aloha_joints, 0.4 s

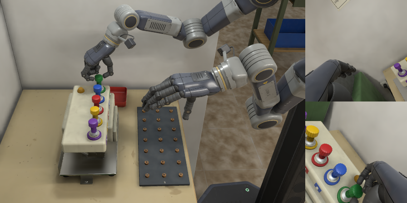R joints 25 49 -43 73 31 -73 2, 635 -168 988, -1 -1 -100, 96 29 -1, 17, tips 17 24 107, 17 69 108, 6 44 73, -10 40 63, -22 39 58. L joints -55 29 60 136 -9 -84 -22, 467 191 1138, 47 0 -88, -88 -1 -47, 96, tips 15 12 123, 21 -106 124, 4 -106 125, -13 -107 122, -28 -104 102. Torso joints 667. Base. Camera 610 818 1661, -13 -78 -62, -99 14 4
[-0.967, 0.498, 1.048, 2.374, -0.161, -1.474, -0.382, 1.00, 0.015, 0.012, 0.123, 0.021, -0.106, 0.124, 0.004, -0.106, 0.125, -0.013, -0.107, 0.122, -0.028, -0.104, 0.102, 0.429, 0.856, -0.746, 1.274, 0.545, -1.278, 0.035, 0.18, 0.017, 0.024, 0.107, 0.017, 0.069, 0.108, 0.006, 0.044, 0.073, -0.010, 0.040, 0.063, -0.022, 0.039, 0.058, 0.667, 0.000, 0.000, 0.000]

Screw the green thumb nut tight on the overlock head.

[-0.967, 0.498, 1.048, 2.376, -0.161, -1.474, -0.381, 1.00, 0.015, 0.012, 0.123, 0.021, -0.106, 0.124, 0.004, -0.106, 0.125, -0.013, -0.107, 0.122, -0.028, -0.104, 0.102, 0.439, 0.967, -0.704, 1.043, 0.978, -1.313, -0.669, 0.12, 0.017, 0.026, 0.106, 0.018, 0.063, 0.107, 0.006, 0.043, 0.073, -0.010, 0.040, 0.067, -0.021, 0.039, 0.059, 0.667, 0.000, 0.000, 0.000]
